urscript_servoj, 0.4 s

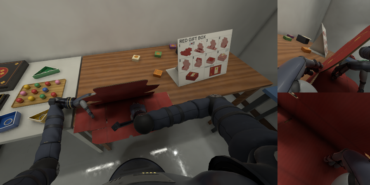R joints 53 27 -92 129 11 -98 91, 390 -28 792, 8 1 -100, 99 7 8, 96, tips 15 -10 122, 21 106 124, 4 106 125, -13 107 122, -28 104 102. L joints 19 19 1 73 104 -98 -25, 456 155 836, -56 -76 -33, -69 64 -34, 96, tips 15 12 123, 21 -107 124, 4 -107 125, -13 -107 122, -28 -104 102. Torso joints 642. Base. Head -9 52. Camera 122 -12 1347, 61 -9 -78, -15 -99 0
servoj([0.9248, 0.4791, -1.6051, 2.2443, 0.1847, -1.7064, 1.5826]) # right
rq_move(0) # right
set_thumb([0.015, -0.010, 0.122]) # right
set_index([0.021, 0.106, 0.124]) # right
set_middle([0.004, 0.106, 0.125]) # right
set_ring([-0.013, 0.107, 0.122]) # right
set_little([-0.028, 0.104, 0.102]) # right
servoj([0.3382, 0.3242, 0.0203, 1.2662, 1.8161, -1.7187, -0.4379]) # left
rq_move(0) # left
set_thumb([0.015, 0.012, 0.123]) # left
set_index([0.021, -0.107, 0.124]) # left
set_middle([0.004, -0.107, 0.125]) # left
set_ring([-0.013, -0.107, 0.122]) # left
set_little([-0.028, -0.104, 0.102]) # left
set_torso([0.642])
set_base([0.000, 0.000, 0.0000])
set_head([-0.1497, 0.9013])

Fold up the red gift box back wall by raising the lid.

servoj([0.9150, 0.4843, -1.6053, 2.2198, 0.2215, -1.6700, 1.5715]) # right
rq_move(25) # right
set_thumb([0.014, -0.008, 0.123]) # right
set_middle([0.006, 0.088, 0.127]) # right
servoj([0.4617, 0.3823, -0.1231, 1.2135, 1.7557, -1.8018, -0.6118]) # left
set_index([0.021, -0.105, 0.124]) # left
set_middle([0.003, -0.105, 0.125]) # left
set_base([0.000, 0.000, -0.0001])
set_head([-0.1470, 0.9014])
